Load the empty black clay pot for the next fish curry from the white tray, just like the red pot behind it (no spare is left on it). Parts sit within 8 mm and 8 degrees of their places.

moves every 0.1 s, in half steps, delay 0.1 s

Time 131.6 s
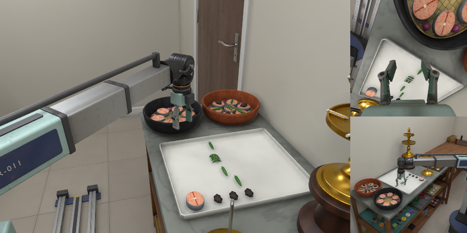C529 R502635484500600500569500573061e488578466

R513520359499536498500
R512522357499534498500
R512524357500534500500
R512524357500534500500
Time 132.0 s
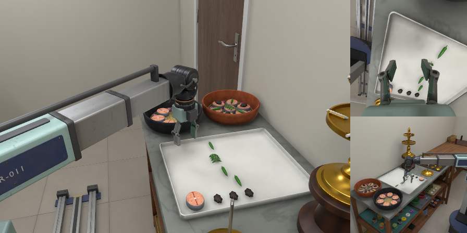C529 R505638458500600500583500556061e488581439

R513524359500536500500
R513522359498536501500
R513522359498534501500
R513522359498532501500
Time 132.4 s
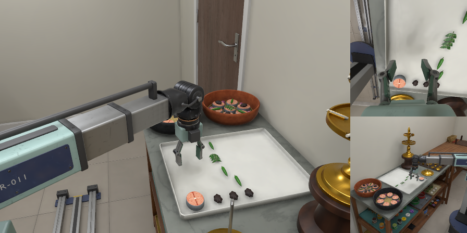C529 R507642437500600501592500540062e488584422

R511522365499526498500
R511520373499522498500
R509516399499516498500
R508512425
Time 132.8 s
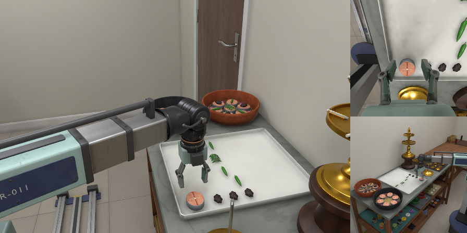C529 R509646413500600501597500524062e489587398

R504508457498506501500
hold
hold
hold
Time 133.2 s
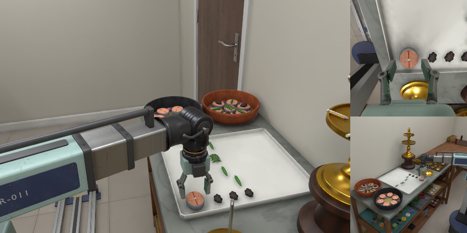C529 R509647408500600500598500522062e489588394

hold
R500514500
R503530501
R503536501
R503532501
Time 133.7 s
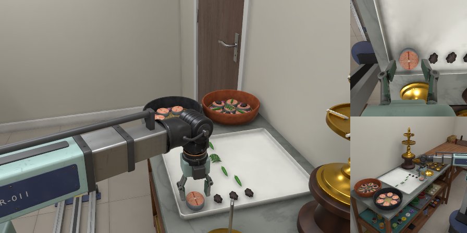C529 R509649408500600500598500522061e489589394

R500522500
R500516500
hold
R500504500
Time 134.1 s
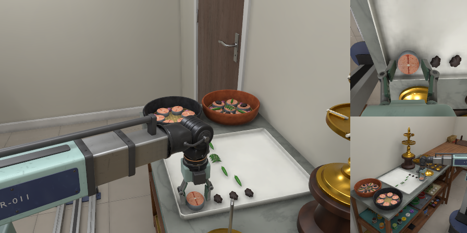C529 R510653408500600500598500522062e489593394

hold
R500500500500500500485
hold
hold
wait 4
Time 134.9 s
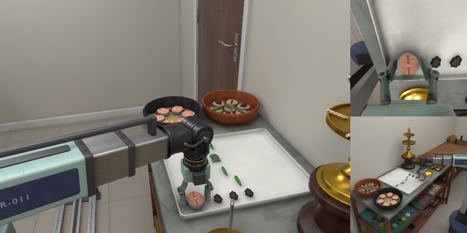C529 R510653408500600500598500522059e489594394

hold
hold
hold
R500482500500500500497
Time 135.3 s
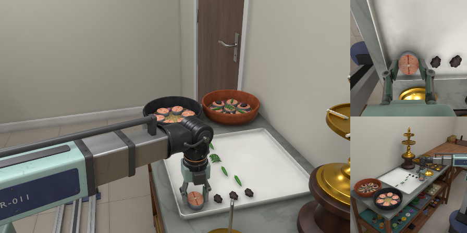C529 R510653408500600500598500522049e489594394

R499460503
R496438518
R494432540
R489440576
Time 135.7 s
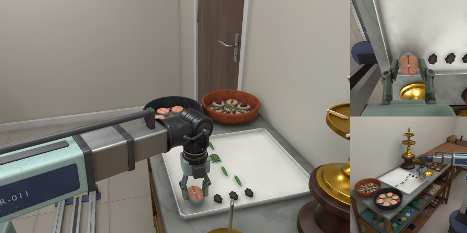C529 R509647409500600500598500522049e489589394

R484454606
R481468629
R481478637
R481482642
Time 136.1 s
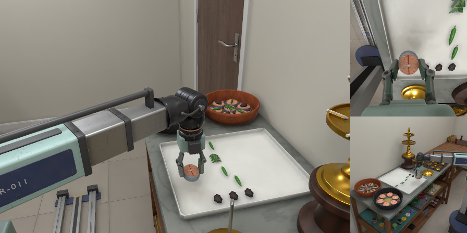C529 R507639426500600499598500522049e488582408

R481482642
R481482642
R480484640
R480484640
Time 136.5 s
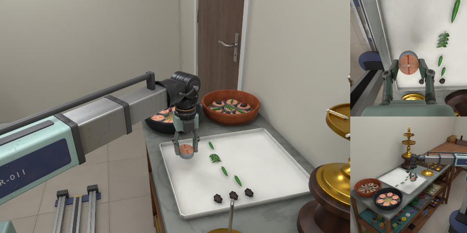C529 R504636450500600499598500522049e487580429

R480484640
R480484640
R481484642
R479488643
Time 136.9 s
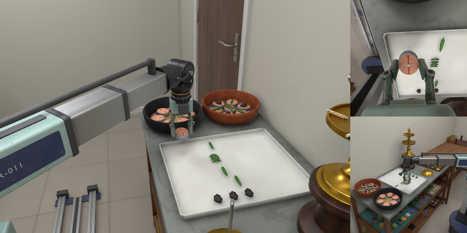C529 R500634473500600499598500522049e486577451

R481492642
R480498640
R480500640502498499500
R478504641
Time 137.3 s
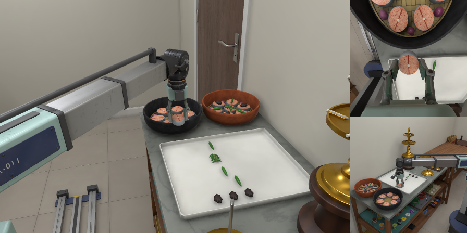C529 R497633499500600499598500522049e484576479

R478504641
R481506637
R484504627
R487504602
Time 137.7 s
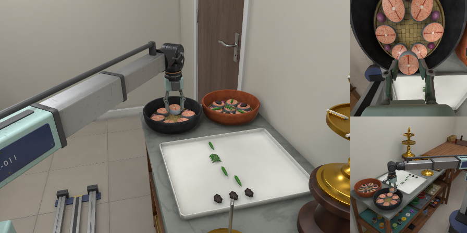C529 R494633520500600500597500522049e482577495

R490502574
R493502542
hold
hold
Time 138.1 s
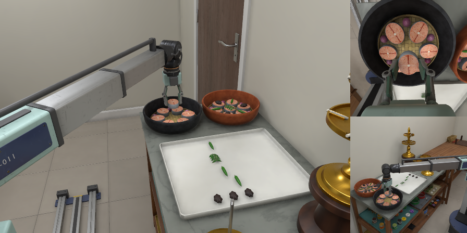C529 R492634532500600500597500522049e481577509

hold
hold
R500524500
R500550500
R500574500
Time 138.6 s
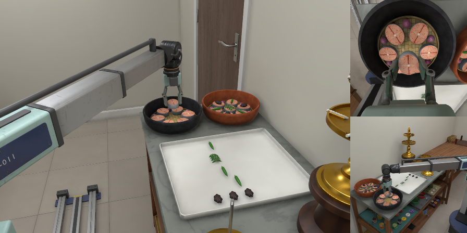C529 R492635532500600500597500522049e481578510

R500580500
R499568498
R499550498
R500532500
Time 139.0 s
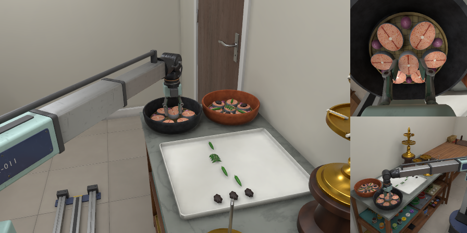C529 R492648532500600500597500522049e481589510

R500518500
hold
R500506500500500500504
hold
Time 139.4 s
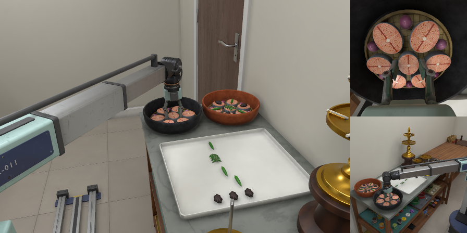C529 R492651532500600500597500522049e481592510

hold
hold
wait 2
R500478500
R501456497
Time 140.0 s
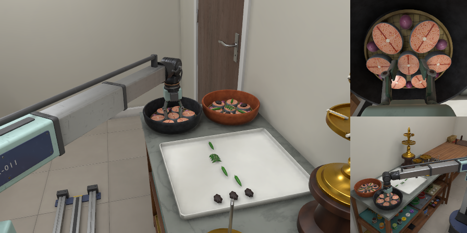C529 R492651532500600500597500522053e481593510

R502426492
R506412478
R514420447
R524440414500500500481
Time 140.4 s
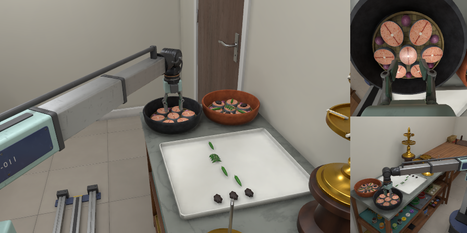C529 R493640530500600500597500522053e481584508

R533466384
R538484368
R540496360
R540500358
